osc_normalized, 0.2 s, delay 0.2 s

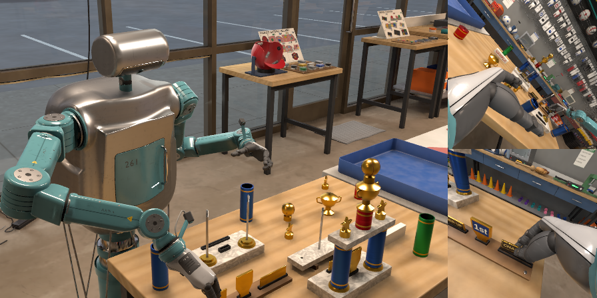R 623 -214 57, 8 36 -93, 98 -21 0, 0, tips 15 40 124, 21 52 126, 4 54 124. L 323 328 149, 25 -97 3, -96 -24 14, 96, tips 15 12 123, 21 -106 124, 4 -106 125. Base. Camera 1222 -909 781, -59 72 -36, 77 64 1

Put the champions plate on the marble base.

[-0.026, 0.031, 0.282, 0.000, 0.000, 0.000, 1.00, 0.000, 0.000, 0.000, 0.000, 0.000, 0.000, 0.000, 0.000, 0.000, 0.000, 0.000, 0.000, 0.000, 0.000, 0.000, -1.00, 0.000, 0.000, 0.000, 0.000, 0.000, 0.000, 0.000, 0.000, 0.000, 0.000, 0.000, 0.000]
